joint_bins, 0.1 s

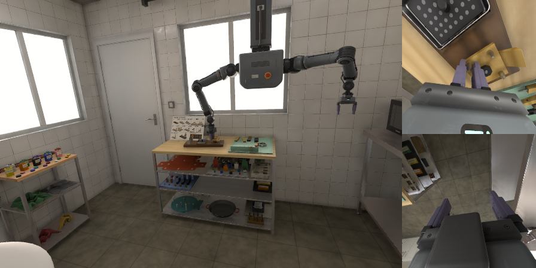R joints 78 126 -106 110 -63 -2 72, 100 -639 338, 0 0 -100, 0 -100 0, 94. L joints -9 75 -59 95 -23 -19 -36, 147 487 73, 0 0 -100, 81 -59 0, 18. Torso joints 763. Base. Camera -1780 -101 655, 91 33 -25, 33 -94 -7

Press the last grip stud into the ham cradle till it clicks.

128 128 128 128 128 128 128 255 128 128 128 128 128 128 128 66 128 128 128 128
